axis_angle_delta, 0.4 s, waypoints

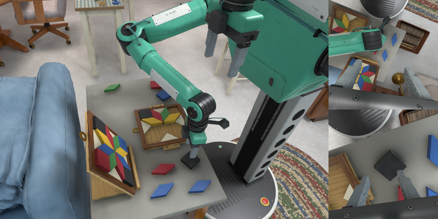R 381 32 67, 1 -1 -100, 31 95 -1, 53. L 391 80 464, 0 -1 -100, 0 100 -1, 79. Camera 712 411 724, -35 -63 -69, -90 44 5

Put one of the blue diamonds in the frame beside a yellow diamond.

right position: 2.2 11.9 -1.5; rotation: 0.10 -0.11 -0.99 3.6
left position: 0.0 0.1 0.0
